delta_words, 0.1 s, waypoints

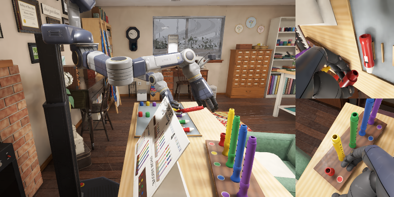R 284 257 772, 45 78 44, 15 41 -90, 53, tips 16 12 124, 23 81 125, 6 81 125, -10 41 66, -21 40 59. L 183 365 966, 85 52 -1, 30 -48 82, 17, tips 15 -31 124, 24 -62 126, 7 -63 125, -10 -43 56, -22 -42 51. Base. Camera 496, 0 29 96, 100 1 0

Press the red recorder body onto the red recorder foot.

R left 10 down 15 away 47 tipaway 12 ccw 3 tipleft 13 close 1t500500500r500500499l500499501 L down 1 away 2 tipaway 0 close 14t504477492i498513495m500510496r500501500l501501502 B500500499
